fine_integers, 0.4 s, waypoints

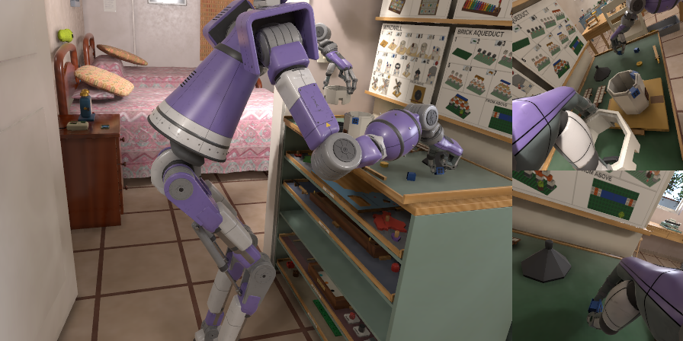R 567 -272 845, 17 27 -95, 96 -24 11, 5, tips 15 33 124, 15 63 125, 7 44 68, -10 42 60. L 479 229 995, 0 0 -100, -57 82 0, 93, tips 15 7 124, 24 -102 126, 6 -100 126, -10 -43 55. Base. Camera -307 -1200 1235, 30 89 -35, 95 -30 5
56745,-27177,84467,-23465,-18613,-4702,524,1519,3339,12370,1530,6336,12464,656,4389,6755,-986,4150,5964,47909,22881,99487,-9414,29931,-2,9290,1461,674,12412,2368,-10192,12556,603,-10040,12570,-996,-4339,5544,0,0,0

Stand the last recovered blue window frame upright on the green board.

57328,-26923,84540,-24285,-22776,452,79,1538,3609,12306,1548,6086,12402,650,4403,6785,-983,4156,5907,47855,22894,99471,-9414,29929,-14,7769,1496,-1043,12622,2268,-9292,12756,566,-9312,12562,-992,-4246,5629,-77,41,1
